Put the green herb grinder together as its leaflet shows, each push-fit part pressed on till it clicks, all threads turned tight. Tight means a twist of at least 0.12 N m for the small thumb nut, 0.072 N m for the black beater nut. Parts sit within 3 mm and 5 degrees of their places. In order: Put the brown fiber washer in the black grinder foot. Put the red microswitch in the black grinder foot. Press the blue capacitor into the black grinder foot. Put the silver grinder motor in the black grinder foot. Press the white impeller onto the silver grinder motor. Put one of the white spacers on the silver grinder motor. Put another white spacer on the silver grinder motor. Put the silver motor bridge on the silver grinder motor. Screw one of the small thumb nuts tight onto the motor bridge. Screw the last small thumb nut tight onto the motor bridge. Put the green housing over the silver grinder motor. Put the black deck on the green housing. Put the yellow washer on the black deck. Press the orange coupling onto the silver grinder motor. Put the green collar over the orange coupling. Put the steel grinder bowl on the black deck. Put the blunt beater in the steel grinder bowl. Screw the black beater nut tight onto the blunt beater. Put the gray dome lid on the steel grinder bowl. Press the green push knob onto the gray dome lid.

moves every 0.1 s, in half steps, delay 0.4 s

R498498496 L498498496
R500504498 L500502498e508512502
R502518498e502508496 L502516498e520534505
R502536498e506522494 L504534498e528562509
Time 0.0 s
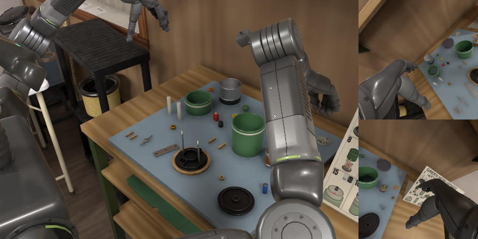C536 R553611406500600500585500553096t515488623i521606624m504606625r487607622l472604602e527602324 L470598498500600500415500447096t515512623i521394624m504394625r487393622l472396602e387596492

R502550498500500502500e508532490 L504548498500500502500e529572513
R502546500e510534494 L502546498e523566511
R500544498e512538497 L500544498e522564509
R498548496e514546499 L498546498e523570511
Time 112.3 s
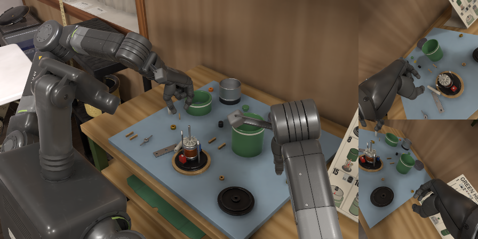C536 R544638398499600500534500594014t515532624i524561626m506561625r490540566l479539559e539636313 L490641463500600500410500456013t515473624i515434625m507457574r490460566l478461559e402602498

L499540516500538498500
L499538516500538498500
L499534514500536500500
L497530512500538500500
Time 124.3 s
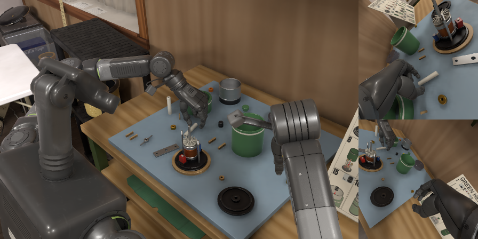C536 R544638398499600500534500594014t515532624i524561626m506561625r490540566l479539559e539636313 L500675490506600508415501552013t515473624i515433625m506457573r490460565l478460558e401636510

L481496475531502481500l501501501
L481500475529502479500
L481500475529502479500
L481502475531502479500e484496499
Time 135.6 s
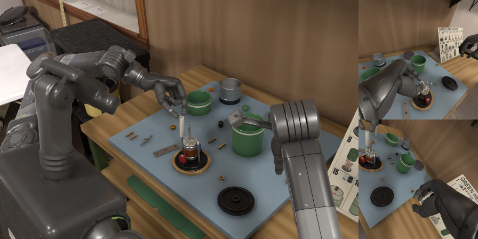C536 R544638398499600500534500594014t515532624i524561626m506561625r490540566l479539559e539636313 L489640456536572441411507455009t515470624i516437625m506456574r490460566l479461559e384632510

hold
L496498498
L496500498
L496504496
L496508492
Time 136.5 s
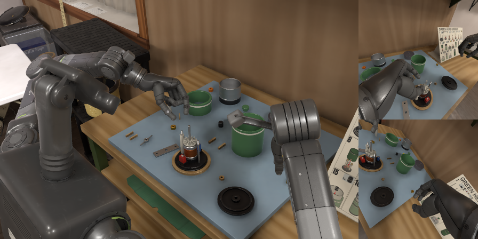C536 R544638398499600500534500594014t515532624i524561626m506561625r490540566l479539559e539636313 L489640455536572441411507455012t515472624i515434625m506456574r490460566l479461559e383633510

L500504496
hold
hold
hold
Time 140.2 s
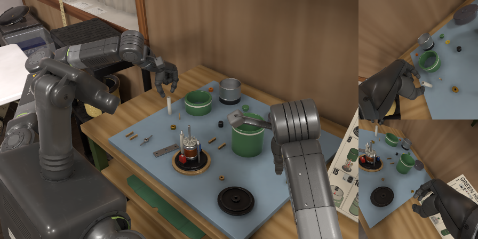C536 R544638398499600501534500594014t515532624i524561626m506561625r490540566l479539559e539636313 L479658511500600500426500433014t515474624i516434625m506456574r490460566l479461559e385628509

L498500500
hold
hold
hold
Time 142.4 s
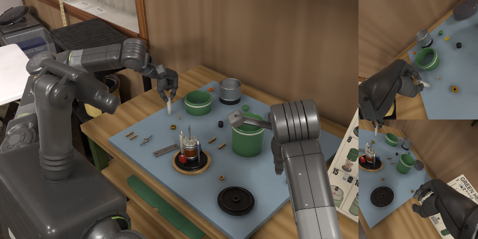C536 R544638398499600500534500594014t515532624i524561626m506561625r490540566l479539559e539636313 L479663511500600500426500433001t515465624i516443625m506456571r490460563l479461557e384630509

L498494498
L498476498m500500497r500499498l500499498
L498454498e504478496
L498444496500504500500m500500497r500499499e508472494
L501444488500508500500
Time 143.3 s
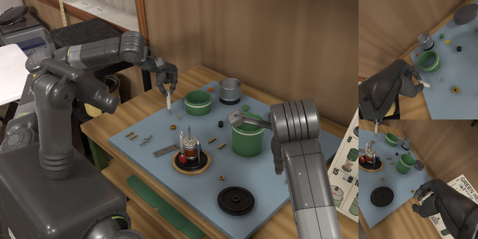C536 R544638398499600501534500594014t515532624i524561626m506561625r490540566l479539559e539636313 L479654511500600500425500434001t515465624i516443625m506455563r490459557l478459552e385625508

L527440405500514500500e549454482
L527442403500512500500e551452478
L529450403500512500500e553456477
L529454401500514498500e555458473
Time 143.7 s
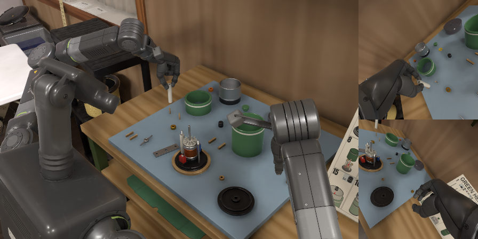C536 R544638398499600500534500594014t515532624i524561626m506561625r490540566l479539559e539636313 L483643500500600500418500442001t515465624i516443625m506455563r490458556l478459551e392619507

L529458397500514500500e558458469
L529462397498512500500e560460465
L531470395498514500500e560464463
L529480395500516500500e560470461
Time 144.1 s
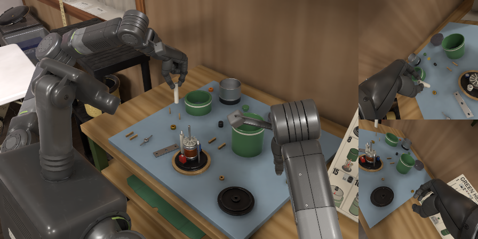C536 R544638398499600501534500594014t515532624i524561626m506561625r490540566l479539559e539636313 L489632480500600500413500450001t515465624i516443625m506455563r490458556l478459551e403610502

L527498403500516500500e556480465
L522512415500516498500e547490472
L517530439498516498500e535506488
L508544460498516500500e522518501
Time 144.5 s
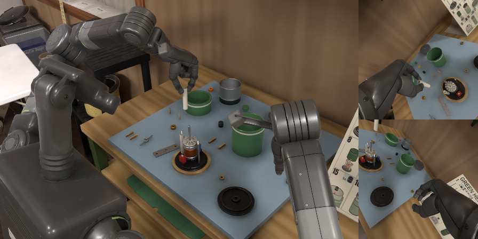C536 R544638398499600501534500594014t515532624i524561626m506561625r490540566l479539559e539636313 L495626462500600500410500457001t515465624i516443625m506455563r490458556l478459551e412603496

L503544484498510500500
L498534496
L498516500
hold
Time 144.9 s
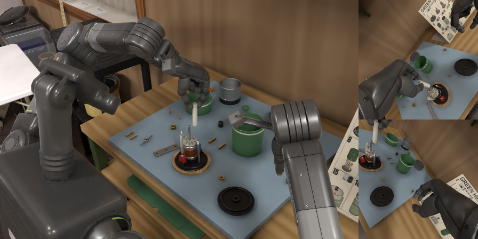C536 R544638398499600501534500594014t515532624i524561626m506561625r490540566l479539559e539636313 L500629444500600500405500469001t515465624i516443625m506455563r490458556l478459551e423602491

hold
hold
L496500502
hold
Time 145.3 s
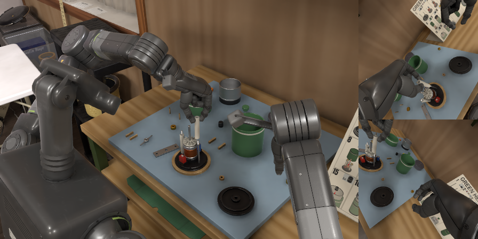C536 R544638398499600501534500594014t515532624i524561626m506561625r490540566l479539559e539636313 L501635442500600500404500472001t515465624i516443625m506455563r490458556l478459551e423604492

hold
hold
L498498500
L500500502
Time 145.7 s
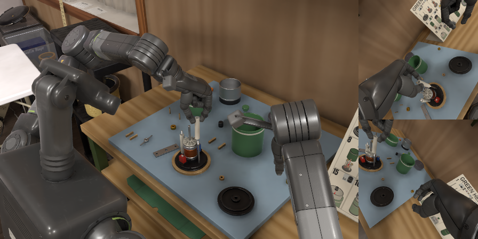C536 R544638398499600501534500594014t515532624i524561626m506561625r490540566l479539559e539636313 L501636442500600499404500472001t515465624i516443625m506455563r490458556l478459551e423604492

L502504502
L500506502
L498506502
L496504502
L496504500
L498504500
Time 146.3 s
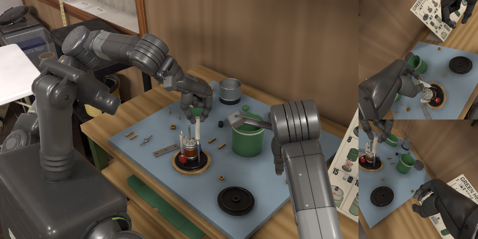C536 R544638398499600501534500594014t515532624i524561626m506561625r490540566l479539559e539636313 L501636443500600499404500472001t515465624i516443625m506455563r490458556l478459551e423605492

L498504500
L498504500
L496502500
L496500500
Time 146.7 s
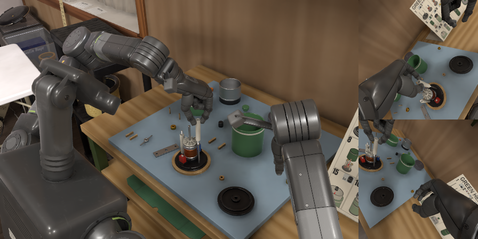C536 R544638398499600501534500594014t515532624i524561626m506561625r490540566l479539559e539636313 L501638443500600499404500472001t515465624i516443625m506455563r490458556l478459551e423605493

hold
hold
L498518500
L498538500
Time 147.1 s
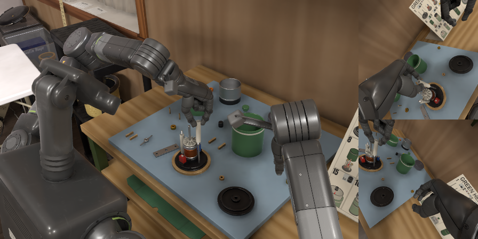C536 R544638398499600501534500594014t515532624i524561626m506561625r490540566l479539559e539636313 L501639443500600500404500472001t515465624i516443625m506455563r490458556l478459551e424606493

L496560500
L496568500
L496566500
L498552500e504522510
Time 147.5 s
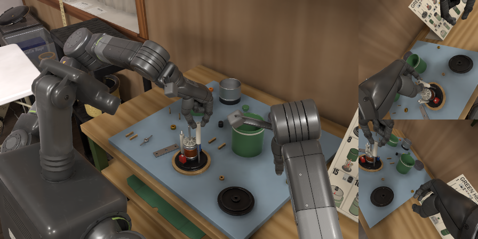C536 R544638398499600501534500594014t515532624i524561626m506561625r490540566l479539559e539636313 L502641443500600500404500472001t515465624i516443625m506455563r490458556l478459551e424606493

L498536500e502510504
L498520502
Lt503487496i502511496r500499500
hold
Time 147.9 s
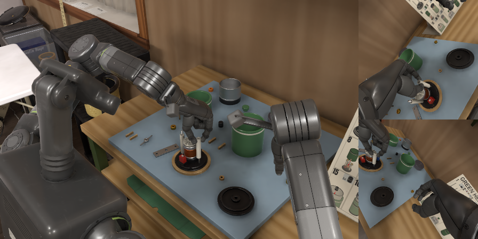C536 R544638398499600501534500594014t515532624i524561626m506561625r490540566l479539559e539636313 L501656443500600499404500472001t515465624i516443625m506455563r490458556l478459551e425614496

L498500500
L498500500
hold
Lt501493498i501506498
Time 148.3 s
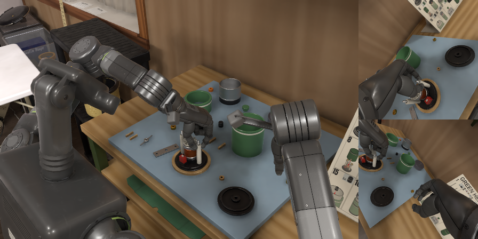C536 R544638398499600501534500594014t515532624i524561626m506561625r490540566l479539559e539636313 L501658443500600499404500472001t516465624i516443625m506455563r490457556l478459551e425614496

L498498500t500501500i500501500
Li500499500
Lt500501500i500498500
L496488500t500501500i499498500
L496472500
L498456500i500499500
L498452500i500498500m500500501r500501501l500500501
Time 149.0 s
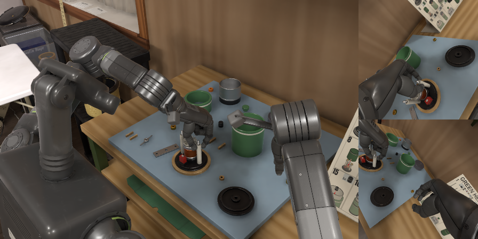C536 R544638398499600501534500594014t515532624i524561626m506561625r490540566l479539559e539636313 L502658443500600499404500472004t516467624i516442625m506455563r490457556l478459551e425614496

L496462500t500501500i500498500m500501505r500502503l500501504
L496480500i499498500m500503506r500503504l500501503
Lt499501500i499498500m500501507r500501506l501502505
Lm500500504l501500503
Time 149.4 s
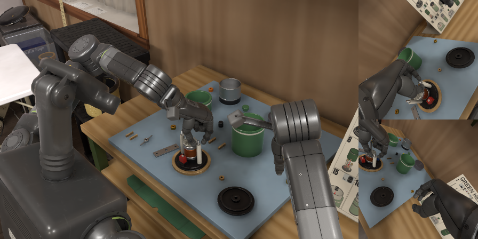C536 R544638398499600501534500594014t515532624i524561626m506561625r490540566l479539559e539636313 L502653443500600499404500472005t516468624i516440625m506455563r490457556l478459551e425611495

Lt499501500m500500503r500501503l500499503
Lt500501500i500499500m500500502r500500502l501500501
Lt514496500i499488502m500500507r500500502
Lt538478492i500463498m499491531r500499519l501502505
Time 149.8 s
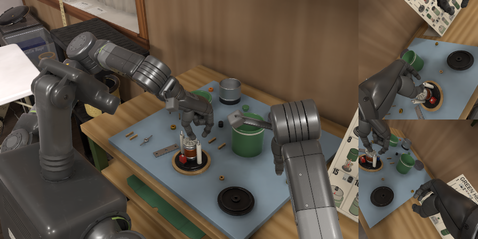C536 R544638398499600501534500594014t515532624i524561626m506561625r490540566l479539559e539636313 L501649443500600500404500472007t515469624i515437625m506458570r490460562l478460556e424610495

Lt548460478i506438484m497450552r497478547l497495530
Lt534448463i508442475m499398527r492429549l488461546
Lt502446457i508464479m499405498r493400513l478424523
Lt490465471i506486489r497427489l484425495
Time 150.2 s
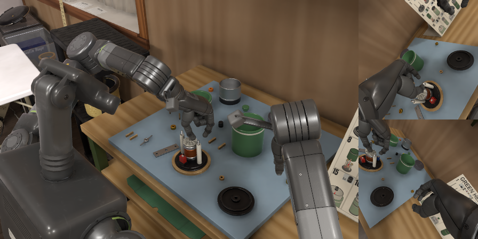C536 R544638398499600501534500594014t515532624i524561626m506561625r490540566l479539559e539636313 L501649443500600500404500472009t524467624i515428627m506458577r490460566l479460558e424610495

Lt492487489i504493493l495462486
Lt500502502i499507506m500501501r500493493l499492493
Lt498515510i492536523m499538518r500518511l501508506
Lt488528513i491571527m500587506r503570512l507541513
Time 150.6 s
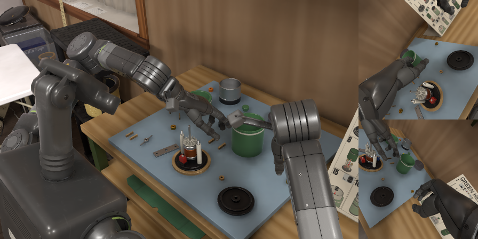C536 R544638398499600501534500594014t515532624i524561626m506561625r490540566l479539559e539636313 L501649443500600499404500472030t566405580i523363603m504357612r482374614l460403603e424610495

Lt475539507i495576514m502592469r507594478l516572492
Lt468541495i500554500m503558453r507570452l516563467
Lt477528493i501524496r504526455l519529461
Lt488515496
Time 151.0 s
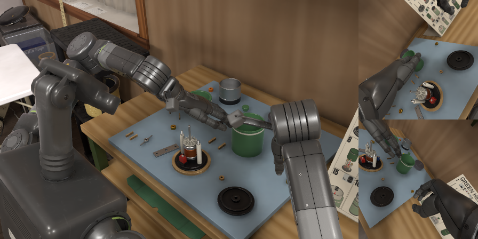C536 R544638398499600501534500594014t515532624i524561626m506561625r490540566l479539559e539636313 L501649443500600500404500472021t560403581i522373612m504363616r483365607l459385592e424610495

Lt495504498i500503499m500501494r500500493l501501492
L498494502t497503498l501500495
L496474504500496500500l500500497
L492452508500488500500t498502499i500501500m500500499l500500498
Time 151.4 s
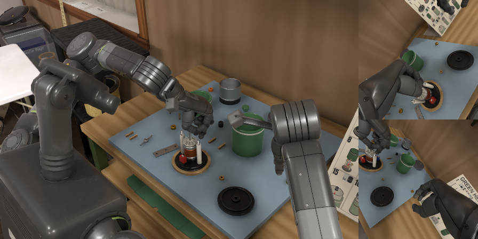C536 R544638398499600501534500594014t515532624i524561626m506561625r490540566l479539559e539636313 L501649443500600500404500472000t526452583i517449625m506456579r490460570l478461567e424610495

L483444521500482498500i500501500
L476454537500478500500
L465480558500474500500e457488512
L458510572500472500500
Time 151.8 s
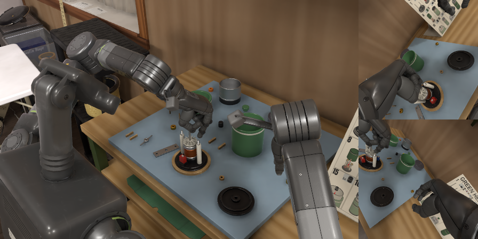C536 R544638398499600500534500594014t515532624i524561626m506561625r490540566l479539559e539636313 L501648443500600499404499471000t522455581i517451625m506456575r490460567l478461560e424610495

L454546576502472500500
L459572570500474500500
L465592554500476500500
L474602541500478500500e479542525
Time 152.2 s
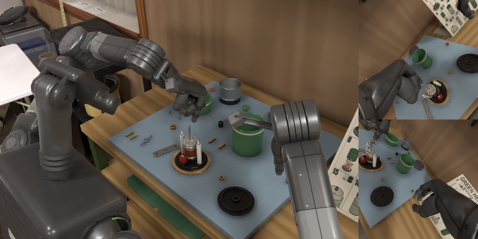C536 R544638398499600501534500594014t515532624i524561626m506561625r490540566l479539559e539636313 L496640452500600499411500455000t521456580i517452625m506456575r490460567l478461560e416606496

L483596525502482500500
L489584513502486500500
L494562504500492500500
L498540500
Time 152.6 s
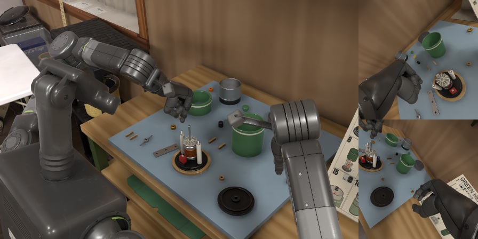C536 R544638398499600501534500594014t515532624i524561626m506561625r490540566l479539559e539636313 L489656465500600499420500440000t521456580i517452625m506456575r490460567l478461560e408615503

L498518500
L498506500
hold
L498498500
